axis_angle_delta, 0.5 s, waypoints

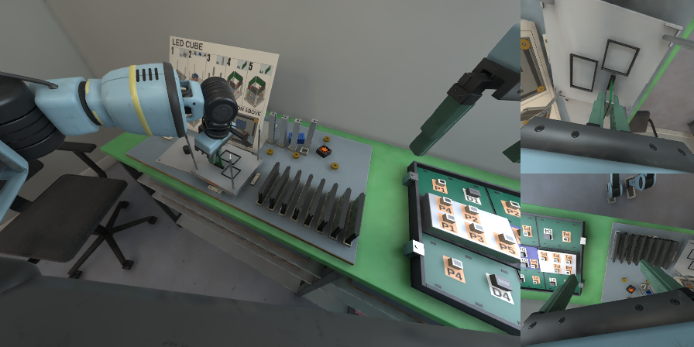R 399 -245 1107, 0 0 -100, 0 100 0, 110. L 566 189 875, 12 28 -95, -92 39 0, 11. Base. Head 6 51. Camera 205 8 1260, 63 7 -77, 10 -99 0

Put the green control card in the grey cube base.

right position: 0.0 0.0 -0.1
left position: 0.2 0.0 -1.8; rotation: 0.06 -0.82 0.57 0.7; gripper: 0.0
